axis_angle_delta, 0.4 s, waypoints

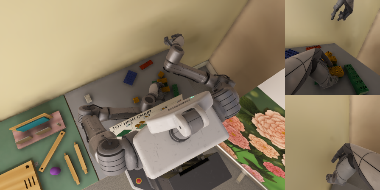R 602 -339 202, 67 12 -73, 17 -98 -1, 26, tips 14 21 134, 16 80 135, 7 47 80, -11 43 71. L 370 -204 22, -14 -66 -74, -97 24 -2, 13, tips 15 -30 134, 17 -71 135, 7 -48 68, -11 -46 60. Base. Camera 16 186 1335, 28 -18 -94, -45 -89 4

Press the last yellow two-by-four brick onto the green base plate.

right position: 0.0 0.0 0.0; rotation: -0.97 0.26 0.00 0.1; gripper: 2.6; thumb: 0.0 0.0 0.0; index: 0.0 0.0 0.0; middle: 0.0 0.0 0.0; ring: 0.0 0.0 0.0
left position: 0.0 0.1 -0.4; rotation: 0.73 0.65 0.21 0.1; gripper: 0.0; thumb: 0.3 -3.8 -1.6; index: 0.6 3.6 -1.7; middle: 0.0 0.0 0.0; ring: 0.0 0.0 0.0
base: 0.0 0.0 0.0
